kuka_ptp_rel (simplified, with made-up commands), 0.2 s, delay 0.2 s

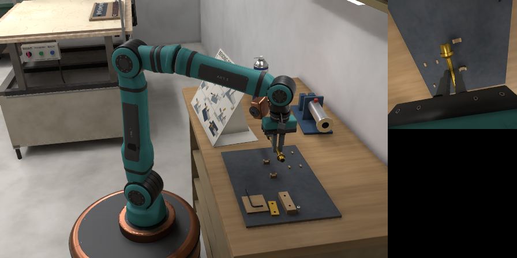R joints 29 -3 104 1 79 -117, 549 -272 90, 0 1 -100, -100 4 0, 11. Base. Camera 94 -1432 863, 12 86 -49, 99 -15 -3

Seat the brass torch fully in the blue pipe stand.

PTP_REL {A1 -4.03, A2 0.99, A3 -2.21, A4 0.93, A5 1.15, A6 4.64}
GRIP(0.3)
